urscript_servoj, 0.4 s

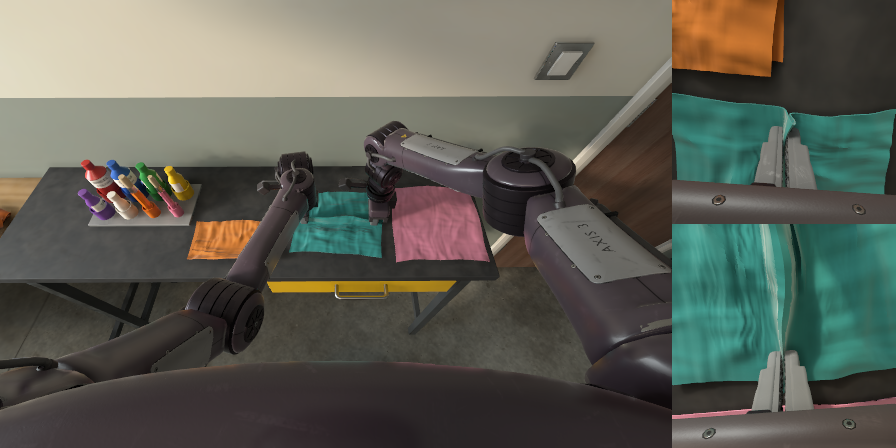R joints 73 6 -107 40 -65 3 39, 583 -109 869, 0 -1 -100, 100 -3 0, 2. L joints 32 -11 -13 51 27 -84 -102, 590 90 867, 0 0 -100, 100 -4 0, 3. Torso joints 871. Base. Head 0 57. Camera 128 0 1568, 53 0 -85, 0 -100 0
servoj([1.2702, 0.1100, -1.8754, 0.7018, -1.1268, 0.0457, 0.6843]) # right
rq_move(249) # right
servoj([0.5535, -0.1987, -0.2223, 0.8971, 0.4666, -1.4605, -1.7802]) # left
rq_move(249) # left
set_torso([0.871])
set_base([0.000, 0.000, 0.0000])
set_head([-0.0004, 1.0016])

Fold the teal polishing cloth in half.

servoj([1.3361, 0.1668, -1.8401, 0.8163, -1.1885, 0.0296, 0.6985]) # right
rq_move(245) # right
servoj([0.5558, -0.1723, -0.2753, 1.0005, 0.5012, -1.5746, -1.7633]) # left
rq_move(245) # left
set_base([0.000, 0.000, -0.0002])
set_head([0.0009, 1.0014])
